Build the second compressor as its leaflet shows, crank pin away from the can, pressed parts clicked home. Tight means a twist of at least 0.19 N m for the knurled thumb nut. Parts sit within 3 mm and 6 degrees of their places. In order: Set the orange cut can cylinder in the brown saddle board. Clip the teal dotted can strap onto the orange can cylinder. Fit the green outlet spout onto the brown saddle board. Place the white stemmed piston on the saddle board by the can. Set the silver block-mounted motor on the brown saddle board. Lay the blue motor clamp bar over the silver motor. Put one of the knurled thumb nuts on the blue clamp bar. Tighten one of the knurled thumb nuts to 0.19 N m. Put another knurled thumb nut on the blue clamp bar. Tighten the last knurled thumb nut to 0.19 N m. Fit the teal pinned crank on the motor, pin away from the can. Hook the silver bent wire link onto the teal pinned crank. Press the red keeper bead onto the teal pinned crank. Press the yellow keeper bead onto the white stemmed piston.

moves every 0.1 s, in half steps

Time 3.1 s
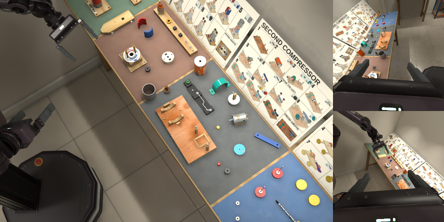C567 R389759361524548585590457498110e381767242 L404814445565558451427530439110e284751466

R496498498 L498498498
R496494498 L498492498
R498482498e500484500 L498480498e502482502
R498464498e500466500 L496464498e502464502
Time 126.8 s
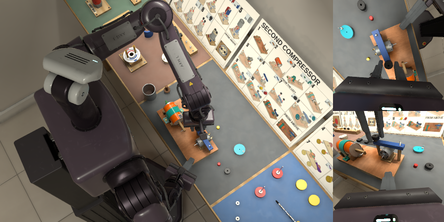C567 R501874354543551575587500450000e498797246 L507859381500600500400500492032e476741427

L498500500500396500500
L498500502500394500500
L498498502500396500500
Re504502502 L498498500500396500500e494530513
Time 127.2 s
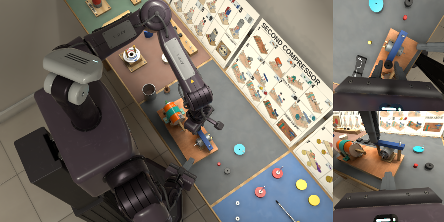C567 R501874354543551575587500450000e498797246 L507859381500600500445500417032e474749433

L498500500500396500500
L498500500500396500500
L498500502500394500500
L498500502500396500500
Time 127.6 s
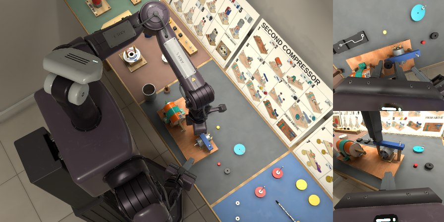C567 R501874354543551575587500450000e498797246 L507859381500600500523500403032e472756436

L498500500500396500500e496526503
L498500500500396500500
L498500500500396500500
L498498502500394500500e496520502
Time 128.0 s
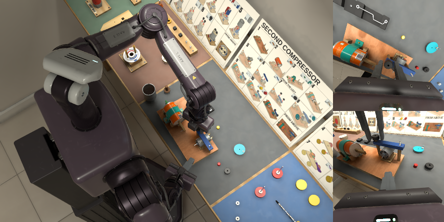C567 R501874354543551575587500450000e498797246 L507859380500600499586500449032e470762437

L498498502502396500500e500500500
L498500500500396500500e502496498
L498500500500394500500e500500500
L498500502500396500500e500500500
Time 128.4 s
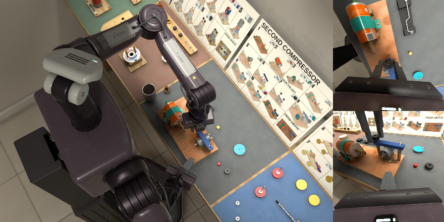C567 R501874354543551575587500450000e498797246 L507859381500600500598500518032e470763437

L500500500500396500500e500500500
L498498500500396500500e500508498
L498498500500396500500e500500500
L498500502500394500500
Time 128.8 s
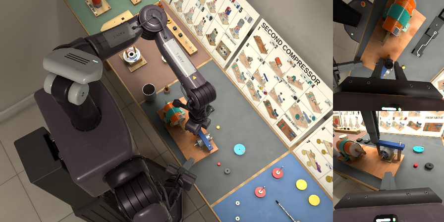C567 R501874354543551575587500450000e498797246 L507859381500600500547500588032e470763437

L498500502500394500500e493516505
L498500502500420500500
L498498500500464500500
L498498500500490500500
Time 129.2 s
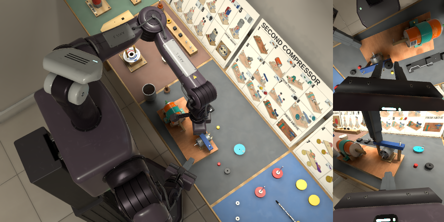C567 R501874354543551575587500450000e498797246 L507859380500600500492500600032e469766438

L498500502
L498500502
hold
L498498500500502500468
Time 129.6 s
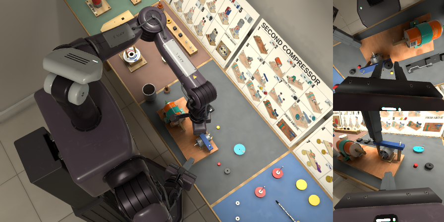C567 R501874354543551575587500450000e498797246 L507859381500600500491500600032e469766438

hold
hold
L498500502
hold
hold
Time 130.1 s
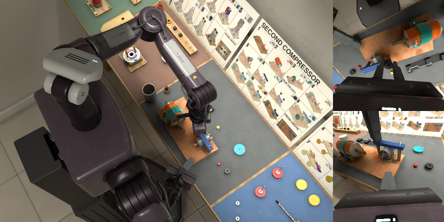C567 R501874354543551575587500450000e498797246 L507859381500600500491500600024e469766438

L498500500500506500500
L498500500500544500500
L498500500498586500500
L498500500500602500500
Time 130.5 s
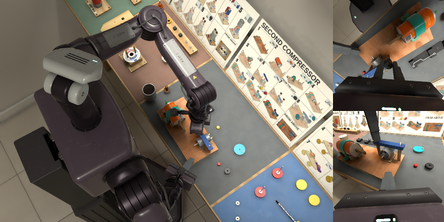C567 R501874354543551575587500450000e498797246 L507859381500600500525500597024e470764438

L498500500500604500500e509466495
L498500500500604500500
L498500500500606500500
L498500500500606500500
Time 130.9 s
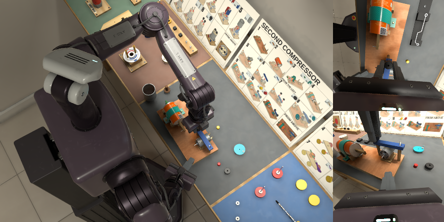C567 R501874354543551575587500450000e498797246 L507859381500600500587500549024e471757436

L498500500500604500500e512468487
L498500500500604500500
L498500500500604500500
L498500500500604500500e511468479
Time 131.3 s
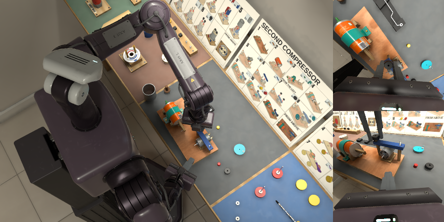C567 R501874354543551575587500450000e498798246 L507859381500600500596500471024e473750434

L498500500500606500500
L498500500500606500500
L498500500500604500500e509466475
L498500500500604500500
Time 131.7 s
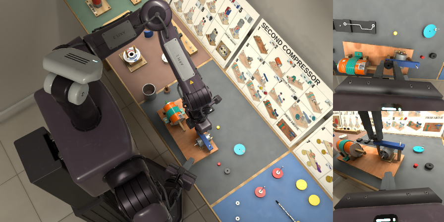C567 R501874354543551575587500450000e498797246 L507859381500600500544500410024e475742429

L498500500500604500500
L498500500500604500500
L498500500500604500500e504480482
L498500500500606500500e504490486
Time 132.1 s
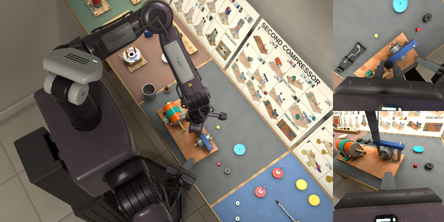C567 R501874354543551575587500450000e498797246 L507859381500600500466500406024e476736424

L498500500500606500500e503496490
L498500500500604500500e500502502
L498500502500604500500e500508504
L498500502500604500500e500500500
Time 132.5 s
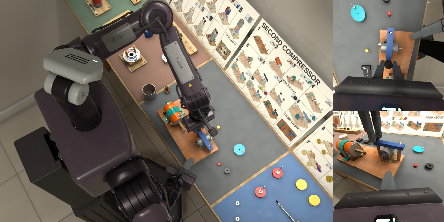C567 R501874354543551575587500450000e498798246 L507859381500600500408500460024e477736423

L498500502500604498500e503502494
L498502502500606500500e502506498
L498502500500606500500e503498492
L498502500500604500500
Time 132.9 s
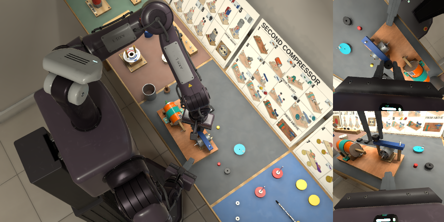C567 R501874354543551574587500450000e498797246 L507859381500600500408500539024e477735423

L498502500500598500500
L498502500500560500500
L498502500500520500500
hold
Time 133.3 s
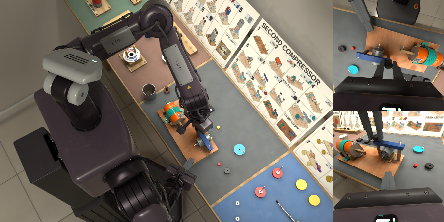C567 R501874354543551575587500450000e498797246 L507859381500600500435500576024e477732419

hold
L498502502500498500510
L498502502500498500508
hold
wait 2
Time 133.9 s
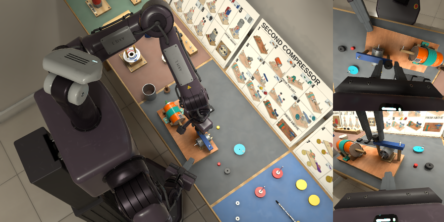C567 R501874354543551575587500450000e498797246 L507860381500600500436500577032e477732419

L500498500
L498498500500492500500
L498498500500456500500
L498500502500416498500
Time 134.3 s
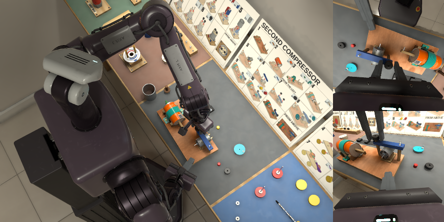C567 R501874354543551575587500450000e498797246 L507859380500600500425500566032e477733420

L498500502500398498500
L498500502500396500500
L500500502500396500500
L498498500500396500500
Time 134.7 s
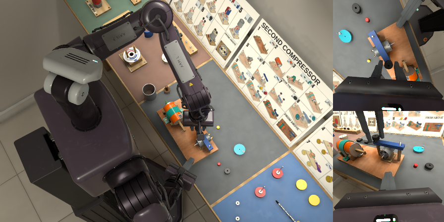C567 R501874354543551574587500450000e498797246 L507860381500600500400500503032e476741427

L498498500500396500500
L498500500500396498500
L498500502500394498500
L498500502500394500500
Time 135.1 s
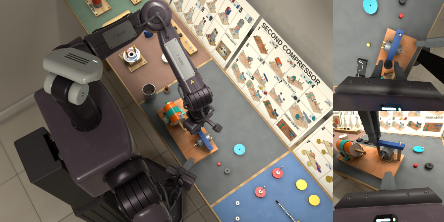C567 R501874354543551575587500450000e498797246 L507859380500600500429500429032e474749432

L498500500500396500500
L498500500500396500500e495528509
L498500500500396500500
L498498500500396498500
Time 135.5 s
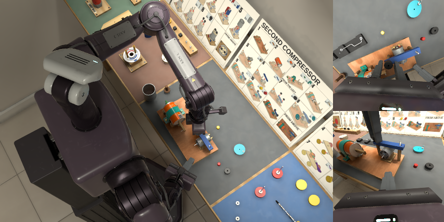C567 R501874354543551575587500450000e499798246 L507859380500600500513500401032e472756435

L498500502500396498500
L498500502500396500500
L498500502500394500500
L498500500500394500500e496518502
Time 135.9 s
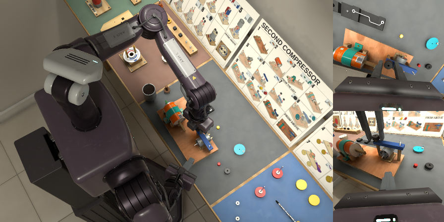C567 R501874354543551574587500450000e499798246 L507859381500600500574500433032e470763437

L498500500500396500500e500502498
L498498500500396500500e500498500
L498500500500396500500e502496498
L498500500500396500500e500500500
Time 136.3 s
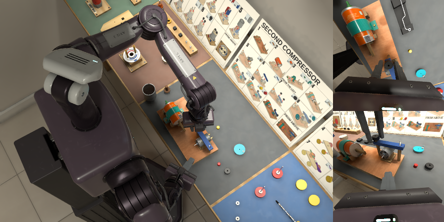C567 R501874354543551575587500450000e498798246 L507860381500600500598500517032e470763437

L498498500500394500500e500498500
L498500502500396500500e500500500
L500500502500396500500e500500500
L498498500500396500500e498500504
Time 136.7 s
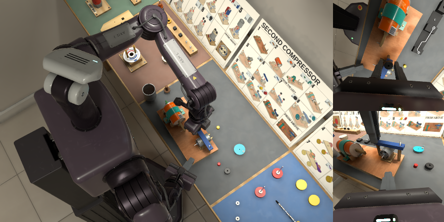C567 R501874354543551575587500450000e498797246 L507860381500600500555500583032e470763437

L498498500500396498500e500494502
L498500502500402500500
L498500500500440500500
L498500502500480500500
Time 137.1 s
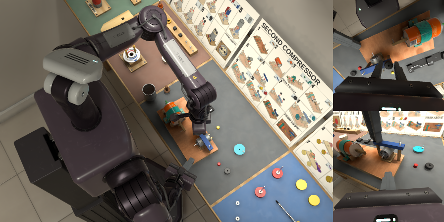C567 R501874354543551575587500450000e498797246 L507859380500600500495500600032e470765437

hold
hold
L498500500500500500468
hold
hold
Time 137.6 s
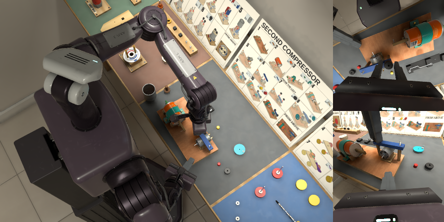C567 R501874354543551575587500450000e498797246 L507860381500600500491500600031e469765437

hold
hold
hold
L498498500498508500500
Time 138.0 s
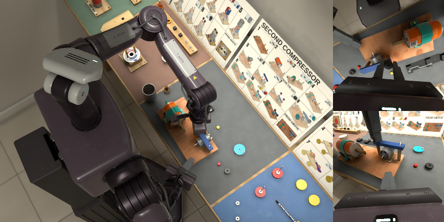C567 R501874354543551575587500450000e498797246 L507860381500600500491500600024e470765437

L498498500498546500500e504482498
L498498500500586500500
L498498500500602500500
L498498500500604500500e509468493
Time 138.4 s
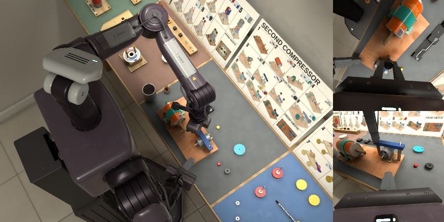C567 R501874354543551575587500450000e498797246 L507860381500600500553500585024e471760437

L498498500500604500500
L498500500500604500500
L498500500500604500500e510468487
L498500500500604500500
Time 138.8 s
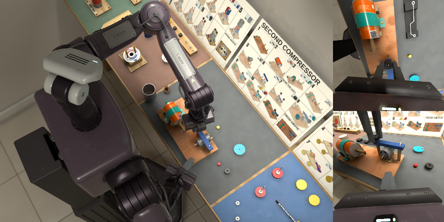C567 R501874354543551574587500450000e499798246 L507860381500600500598500521024e473753434

L498500500500606500500
L498500500500606500500e511466479
L498500500500604500500
L498500500500604500500
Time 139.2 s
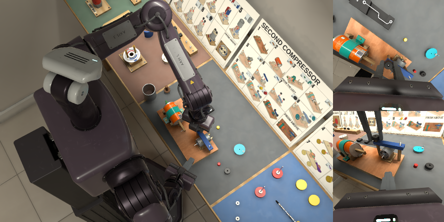C567 R501874354543551575587500450000e498797246 L507860381500600500582500443024e475745430

L498500500500604500500
L498500500500604500500e507464473
L498500500500606500500
L498500500500606500500e505478478
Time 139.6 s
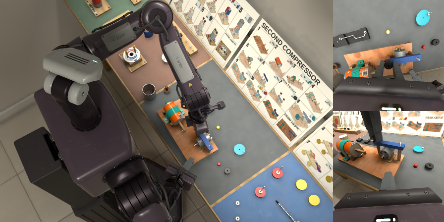C567 R501874354543551575587500450000e498798246 L507860381500600500515500401024e476738425

L498500500500604500500e504488486
L498500500500604500500e503498494
L498500500502606500500e502504498
L498500500502604500500e500502502
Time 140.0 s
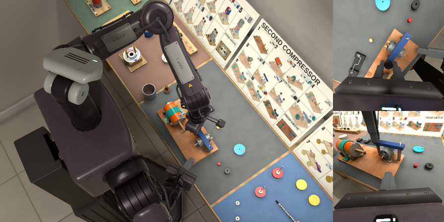C567 R501874354543551575587500450000e498797246 L507860381500600500439500421024e477737423

L498500500500604500500e500502500
L498500500500606500500e500498500
L498500500500604500500e500496500
L498500500500604500500e500500500
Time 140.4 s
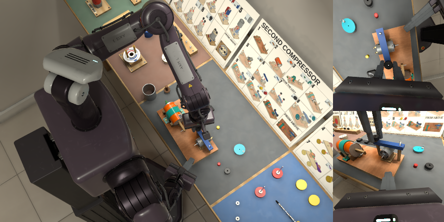C567 R501874354543551575587500450000e498797246 L507860381500600500401500489024e477736423

L498500500500606500500e500504504
L498500500500606500500
L498500500500604500500
L498500500500596500500
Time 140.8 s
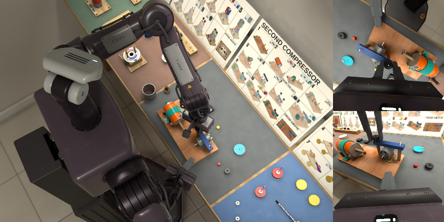C567 R501874354543551574587500450000e498797246 L507860381500600500423500564024e477734420

L498500500500560500500
L498500500500520500500
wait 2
L498500500500500500510
L498500500500500500508
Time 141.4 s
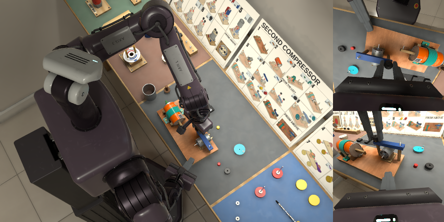C567 R501874354543551575587500450000e498797246 L507860381500600500436500577024e478732418

hold
hold
hold
hold
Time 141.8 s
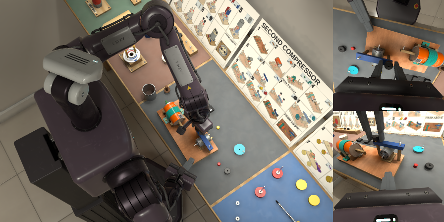C567 R501874354543551575587500450000e498797246 L507860380500600500436500577032e478732418

L498498502500476500500
L498498502500432500500
L500500504500404500500
L500500504500396500500
